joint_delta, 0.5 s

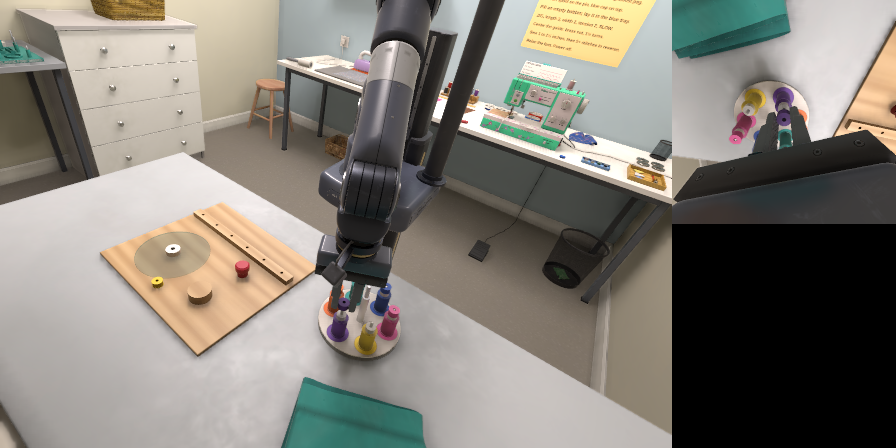R joints -24 46 80 0 54 0, 511 202 96, -1 0 -100, 41 -91 0, 19. Torso joints 512. Base. Camera 889 354 546, -72 -37 -58, -54 83 14

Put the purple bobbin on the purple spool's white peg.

R499512503500485501494 B500500500
